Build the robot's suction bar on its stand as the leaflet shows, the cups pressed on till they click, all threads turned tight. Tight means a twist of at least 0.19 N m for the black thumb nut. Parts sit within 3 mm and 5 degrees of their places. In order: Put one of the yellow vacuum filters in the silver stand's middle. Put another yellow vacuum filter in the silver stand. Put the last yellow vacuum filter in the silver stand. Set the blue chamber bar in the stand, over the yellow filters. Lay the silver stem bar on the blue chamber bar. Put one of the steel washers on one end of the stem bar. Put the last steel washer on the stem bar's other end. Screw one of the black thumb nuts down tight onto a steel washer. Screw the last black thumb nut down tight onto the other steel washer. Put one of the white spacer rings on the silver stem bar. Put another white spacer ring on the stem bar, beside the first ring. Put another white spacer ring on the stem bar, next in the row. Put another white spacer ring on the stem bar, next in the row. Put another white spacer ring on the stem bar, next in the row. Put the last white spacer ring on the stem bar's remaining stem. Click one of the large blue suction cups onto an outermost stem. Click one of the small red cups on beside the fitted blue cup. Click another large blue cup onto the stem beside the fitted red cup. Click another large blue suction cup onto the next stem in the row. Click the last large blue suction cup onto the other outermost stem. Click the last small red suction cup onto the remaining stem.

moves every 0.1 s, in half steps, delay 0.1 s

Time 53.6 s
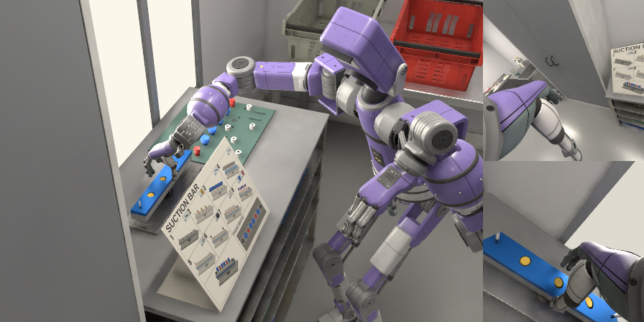C538 R437791598499600500406499533065t514506624i524586625m506586625r490540565e502730653 L570705456500600500587500550096t515512623i521394624m504394625r487393622e633718466

R515450570e526472564
R520478594
R523496605
R523502605501500499500
R523506605
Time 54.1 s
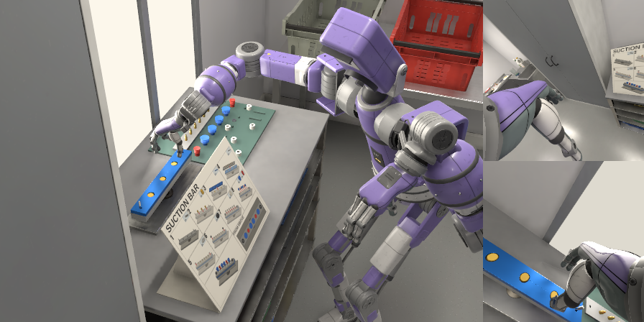C538 R442781617499600500406499533064t515507624i524586625m507587625r490540566e510725670 L570705456500600500587500550096t515512623i521394624m504394625r487393622e633718466

R523508605
R524508608
R523508605
R523508602
R523506602
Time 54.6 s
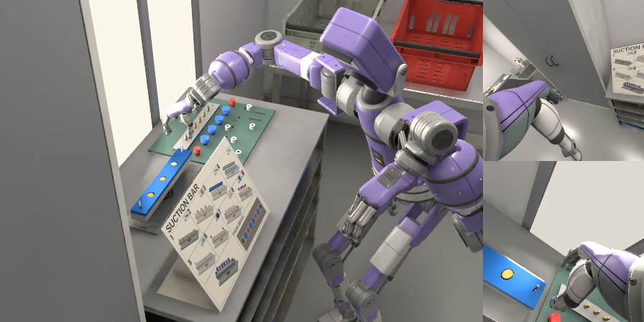C538 R448782645499600500406499533064t515507624i524586625m507587625r490540566e527723688 L570705456500600500587500550096t515512623i521394624m504394625r487393622e633718466

R524506608
R523506605
R524506608
R523508605e558494526
R523514602e552498520
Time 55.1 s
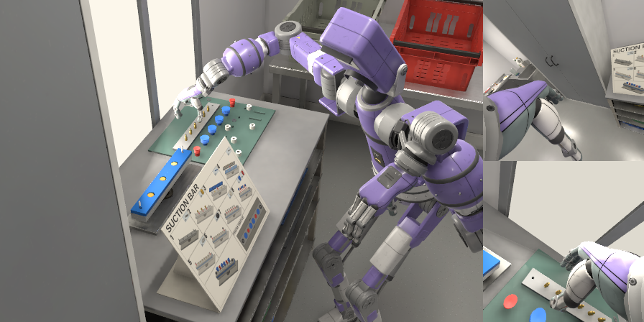C538 R454784673500600500406499533064t515507624i524586625m507587625r490540566e544720698 L570705456500600500587500550096t515512623i521394624m504394625r487393622e633718466

R522524595e539498514
R518546576e519498506
R511560548e500502500
R505554524e491504498
R502536507e491504498
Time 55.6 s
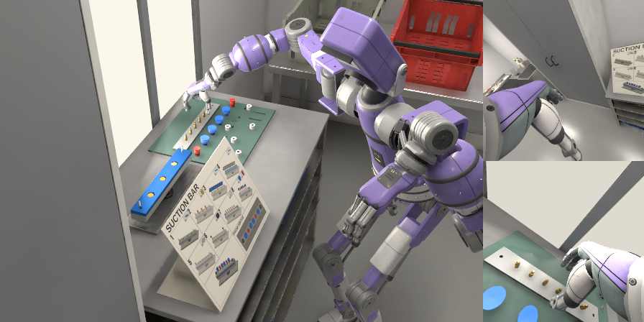C538 R459794695500600500406500533064t515507624i524586625m507587625r490540566e552719701 L570705456500600500587500550096t515512623i521394624m504394625r487393622e633718466

R500520500
R500512500
hold
hold
hold
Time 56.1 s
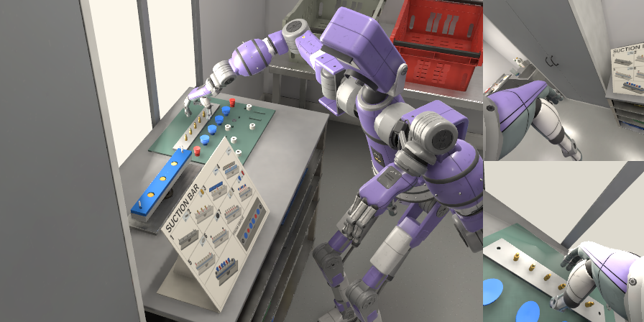C538 R460799696500600500406499533064t515507624i524586625m507587625r490540566e550720701 L570705456500600500587500550096t515512623i521394624m504394625r487393622e633718466

R500500500
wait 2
R493512499499502499500
R489526498
R491536498
R497536500t500503500i500497500m500497500
R501534501t500505500i500494500m500495500
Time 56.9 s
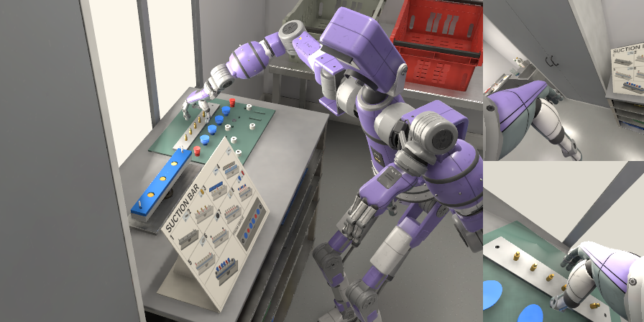C538 R458804696500600499406500534064t515507624i524586625m507587625r490540566e547721700 L570705456500600500587500550096t515512623i521394624m504394625r487393622e633718466

R501530501t500505500
R500518500t500505500i500495500m500495500
Rt500504500i500495500m500495500
Rt500504500i500495500
Rt500504500i499500500m500495500
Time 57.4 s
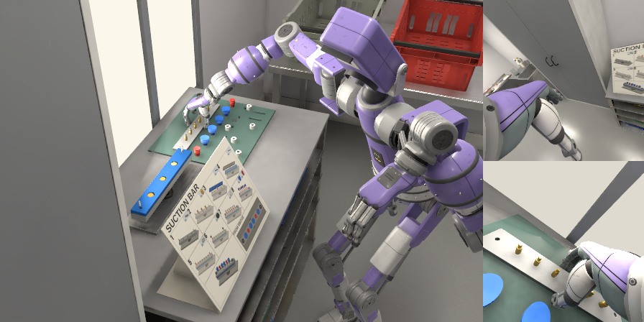C538 R458810696500600500406500534052t515513624i524579625m507581625r490540566e544722699 L570705456500600500587500550096t515512623i521394624m504394625r487393622e633718466

Rt499500500i500501500m500495500
hold
Rt500505500i500497500m500498500
Rt501515498i499492499m499493498r500500498
Rt502525495i499488498m499489497r500500497
Rt502526494i499487498m499487497
Rt502526494i499486498m500486497r500500497
Rr500500497
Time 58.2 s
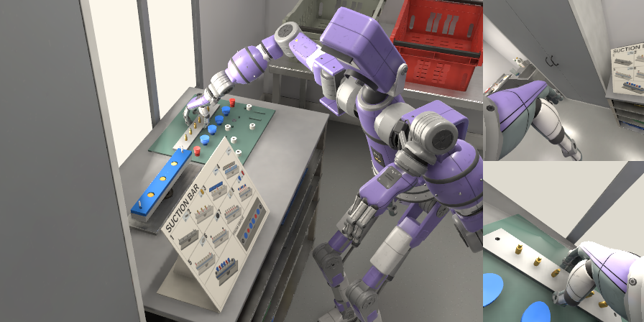C538 R458810696500600500406500534047t515516624i524578625m506578625r490540563e544722699 L570705456500600500587500550096t515512623i521394624m504394625r487393622e633718466

hold
Rr500501497
R501500499
R501482499
R500458500r500501498
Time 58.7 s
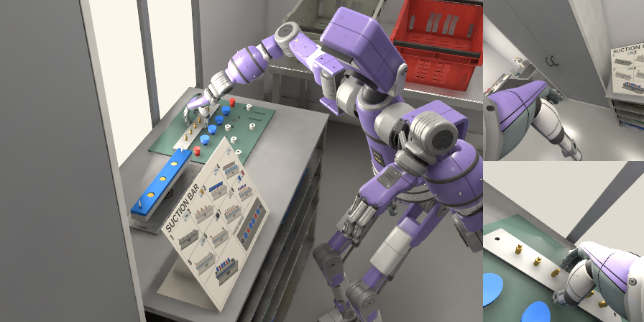C538 R458810696500600500406500534046t515517624i524578625m507578625r490541559e544722699 L570705456500600500587500550096t515512623i521394624m504394625r487393622e633718466

R500424500
R500398494e536492514
R496390480r500501499e529494510
R491398459e514500505
R485422430e490500496
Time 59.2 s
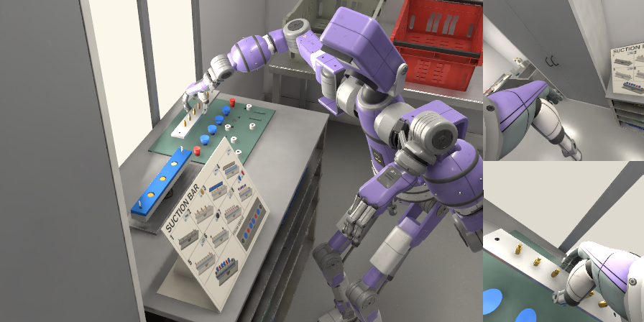C538 R458790694500600500406500534046t515516624i524578625m507578625r490542557e551720701 L570705456500600500587500550096t515512623i521394624m504394625r487393622e633718466

R480446406
R478474391
R475486388
R476496389
R478496388
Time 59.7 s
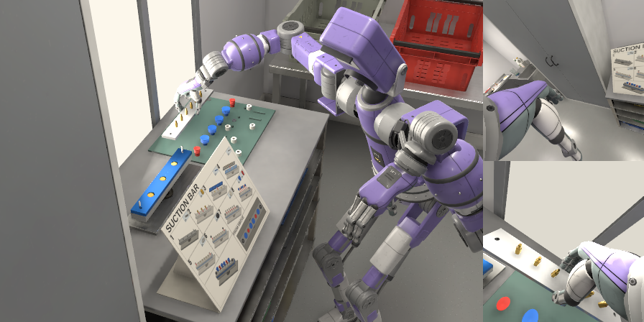C538 R453779670500600500406500534046t515516624i524578625m507578625r490543556e542720698 L570705456500600500587500550096t515512623i521394624m504394625r487393622e633718466

R478494385
R478494391
R478494391
R478494388
R476494386e430506428
